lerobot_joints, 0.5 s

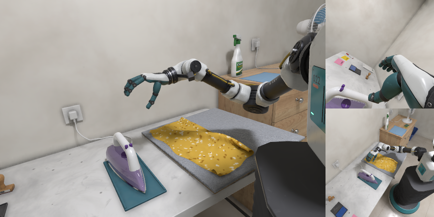R joints 23 51 119 81 -46 -15, 557 -251 291, 51 44 -74, 57 47 67, 80, tips 15 -1 124, 21 94 125, 4 94 125, -12 95 122, -27 95 107. Torso joints 270. Camera 255 386 491, 30 -90 -33, -95 -28 -9
{"j1.pos": 22.8, "j2.pos": 51.3, "j3.pos": 119.2, "j4.pos": 81.0, "j5.pos": -45.8, "j6.pos": -14.8, "grip.pos": 84, "thumb_x.pos": 15.5, "thumb_y.pos": -1.2, "thumb_z.pos": 124.3, "index_x.pos": 21.3, "index_y.pos": 94.4, "index_z.pos": 125.3, "middle_x.pos": 4.3, "middle_y.pos": 94.1, "middle_z.pos": 125.0, "ring_x.pos": -12.4, "ring_y.pos": 94.5, "ring_z.pos": 121.7, "little_x.pos": -27.4, "little_y.pos": 95.4, "little_z.pos": 106.9, "t1.pos": 270.2}

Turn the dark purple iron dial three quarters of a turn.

{"done": true}
